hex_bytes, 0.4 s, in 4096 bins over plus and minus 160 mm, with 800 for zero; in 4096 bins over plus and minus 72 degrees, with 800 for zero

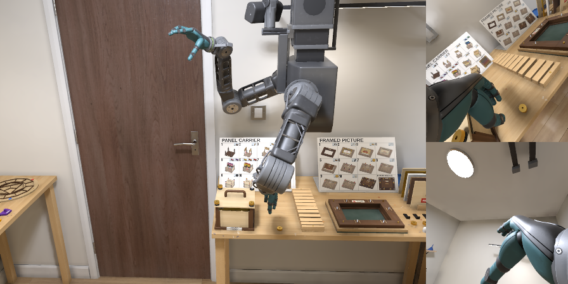R -125 157 1530, -61 34 -71, -48 -88 -1, 96, tips 15 -12 123, 21 106 124, 4 106 125, -13 107 122. L 237 879 1485, -1 100 0, -35 0 -93, 28, tips 15 -25 124, 23 -68 125, 6 -68 125, -10 -40 66. Base. Camera 992, -1 35 94, 100 3 0

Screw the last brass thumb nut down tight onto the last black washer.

80080080080080080000080080080080080080080080080080080080091A7B398C80180262BB55800800800800800800800800800800800800800800800
